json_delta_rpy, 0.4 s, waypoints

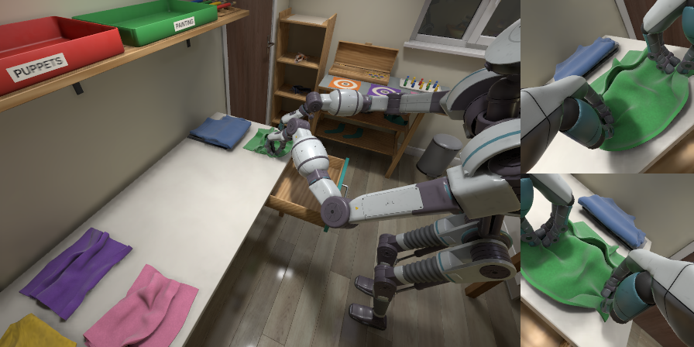R 796 -358 821, 1 0 -100, 98 21 1, 2, tips 22 50 151, 30 72 154, 6 72 153. L 796 -169 821, 2 -1 -100, -98 19 -2, 0, tips 23 -51 151, 31 -72 154, 6 -69 152. Base. Camera 459 843 1649, 28 -68 -68, -91 -42 4

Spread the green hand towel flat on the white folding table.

{"right": {"position": {"x": -0.9, "y": -0.9, "z": -2.8}, "rotation": {"roll": 0.0, "pitch": 0.4, "yaw": 0.0}, "grip": 0.00, "thumb": {"thumb_x": 3.4, "thumb_y": 30.0, "thumb_z": -14.1}, "index": {"index_x": -0.9, "index_y": -22.0, "index_z": -9.0}, "middle": {"middle_x": 0.9, "middle_y": -10.9, "middle_z": -4.1}}, "left": {"position": {"x": 0.5, "y": -0.2, "z": -1.8}, "rotation": {"roll": 0.2, "pitch": 0.4, "yaw": 0.0}, "thumb": {"thumb_x": 3.1, "thumb_y": -30.1, "thumb_z": -14.0}, "index": {"index_x": -1.8, "index_y": 22.4, "index_z": -9.2}, "middle": {"middle_x": 1.1, "middle_y": 9.0, "middle_z": -4.0}}}
